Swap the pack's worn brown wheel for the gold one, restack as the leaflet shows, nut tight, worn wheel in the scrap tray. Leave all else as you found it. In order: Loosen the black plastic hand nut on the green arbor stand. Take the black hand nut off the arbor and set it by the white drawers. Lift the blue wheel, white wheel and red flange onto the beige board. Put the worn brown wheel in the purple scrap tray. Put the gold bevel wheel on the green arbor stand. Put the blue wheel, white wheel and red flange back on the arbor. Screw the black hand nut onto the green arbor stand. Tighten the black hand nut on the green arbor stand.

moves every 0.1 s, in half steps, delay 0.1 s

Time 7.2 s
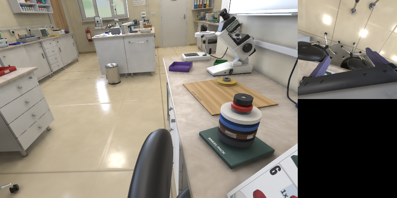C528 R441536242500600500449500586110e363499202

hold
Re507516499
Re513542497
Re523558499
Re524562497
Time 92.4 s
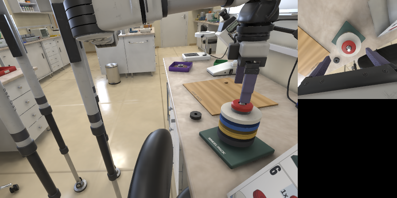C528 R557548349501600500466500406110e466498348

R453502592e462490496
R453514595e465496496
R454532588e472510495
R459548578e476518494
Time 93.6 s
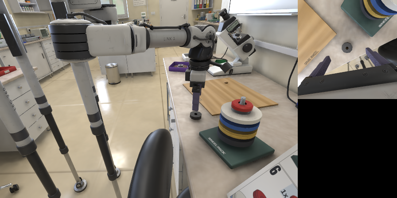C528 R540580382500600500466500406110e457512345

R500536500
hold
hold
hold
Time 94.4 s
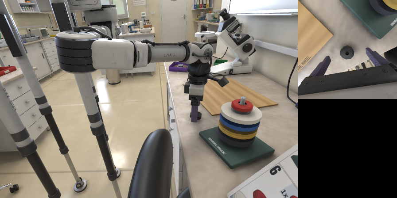C528 R540592382500600500466500406104e457518345

R500522500500500500460
R500508500500500500472
hold
hold
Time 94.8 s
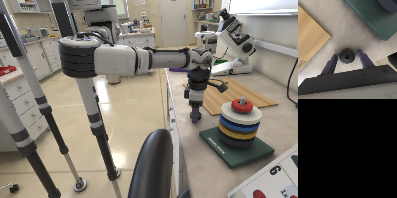C528 R540594381500600500466500406062e458519345

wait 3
R500500500500500500460
R500500500500500500460
R500500500500500500460
R500500500500500500460
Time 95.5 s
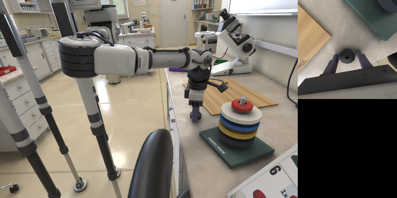C528 R540594381500600500466500406043e458519345

R500500500500500500460
R500500500500500500490
R500490500500500500490
R500470500500500500490
R500446500e496468498
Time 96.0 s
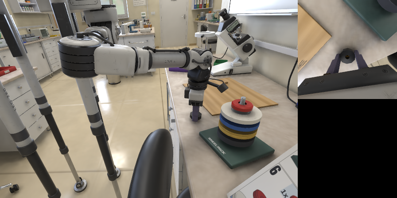C528 R540593381500600500466500406043e458518345

R500432497
R502424496
R503420492
R506418489e500456503
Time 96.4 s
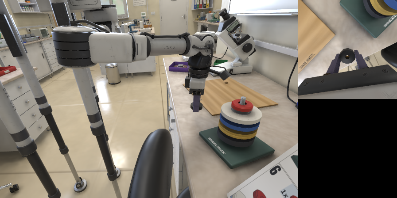C528 R540579381501600500466500406043e456511345

R508418485e501452504
R511418479e501456504
R516416470e505460506
R521418457e508464506
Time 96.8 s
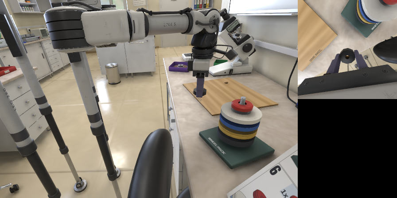C528 R542562377500600500466500406043e456502346

R528426447e514470507
R536438432e522474507
R544452416e529484506
R549470407e536494505
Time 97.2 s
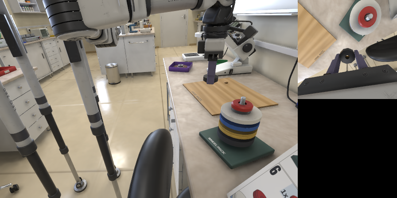C528 R548548365500600500466500406043e460497347

R552490401e545502506
R546510410e544512504
R536530432e534520502
R521532460e521520500
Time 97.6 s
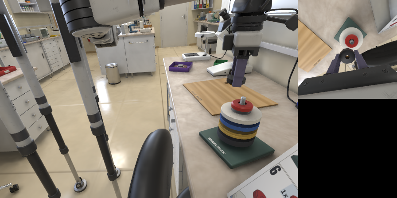C528 R558547347500600501466501406043e468499348

R508520482e508506501
R502506496e503500500
hold
hold
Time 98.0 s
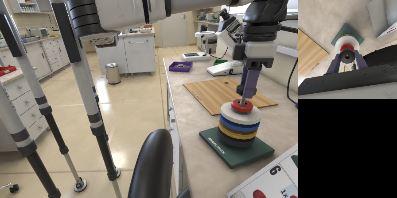C528 R560550343500600500466500406043e469500348

R498506501
R498510501500502500500
R498512501
R500510500
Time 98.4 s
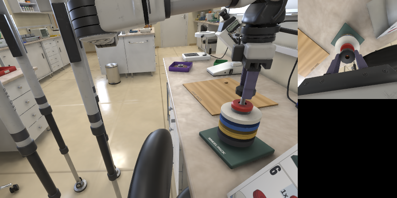C528 R560551344500600500465500406043e469500348

R500510500
R500510500
hold
hold
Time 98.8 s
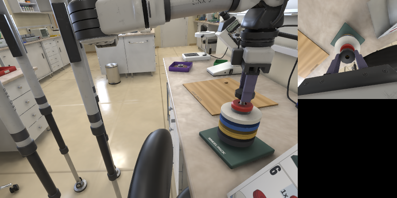C528 R560554344500600500465500406043e469501348

hold
R500504500
R500510500
R500512500
R500510500500506500500
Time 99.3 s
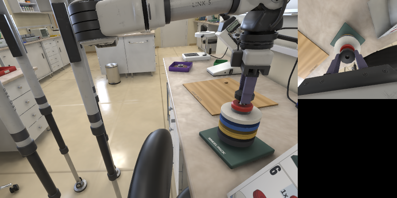C528 R560555344500600500465500406043e469502348

R500506500500544500500e503498500
R501506502500586500500
R501506502500612500500e501490502
R501506502500616500500
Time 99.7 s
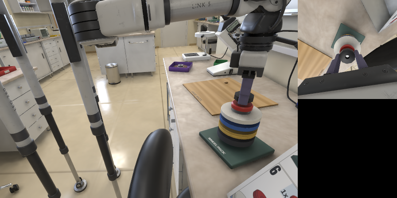C528 R560555344500600500432500426043e469501348

R501506502500616500500e500484503
R501506502500616500500
R501506502502616499500e498490501
R501506502502616499500e498490501
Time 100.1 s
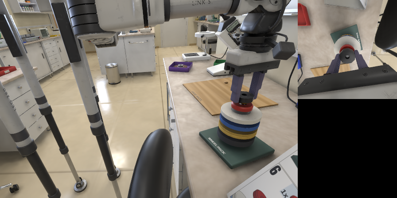C528 R560555344500600500400500498043e469499348

R501506502500618500500
R501504502502618499500e500486503
R501504502502616499500
R501504502500616500500e501482504
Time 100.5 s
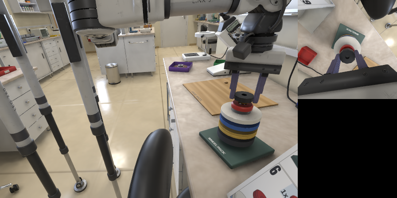C528 R560555344500600500430500571043e469496349

R501504502502616499500
R501504502502616499500e501482504
R501504502500616500500
R501504502500616500500e500480506
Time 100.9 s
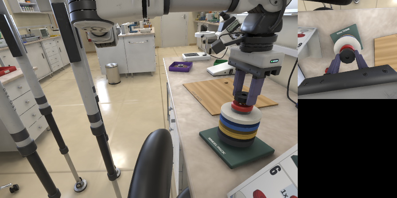C528 R559555344500600500503500600043e469492350

R501504502500616500500
R501504502500616500500e501478507
R501504502500616500500
R501504502500616500500e502476509
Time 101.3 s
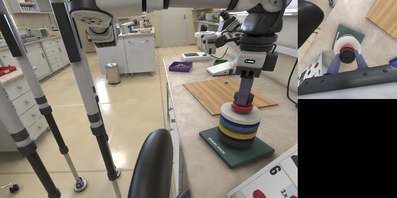C528 R559555344500600500575500567043e470488351

R501504502500616500500e500492503
R501504502500616500500
R501504502500616500500
R501504502500616500500
